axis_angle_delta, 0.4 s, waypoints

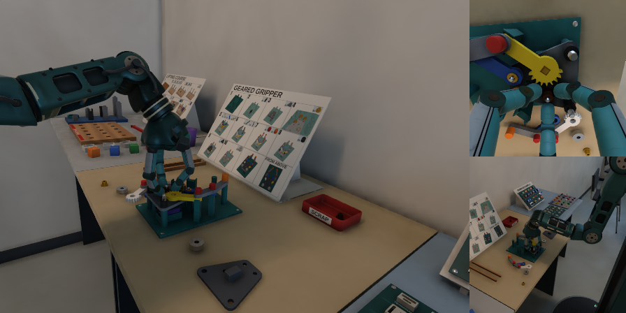R 428 -40 63, 0 0 -100, -66 75 0, 19, tips 0 -18 152, 15 9 152, -16 9 152. Base. Camera 87 -487 318, 75 58 -31, 63 -77 7

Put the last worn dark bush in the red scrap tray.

position: -0.1 0.0 -0.1; rotation: 0.71 0.65 -0.28 0.1; gripper: 0.7; thumb: 0.0 0.7 0.0; index: -0.5 -0.3 0.0; middle: 0.6 -0.3 0.0
base: 0.0 0.0 0.0
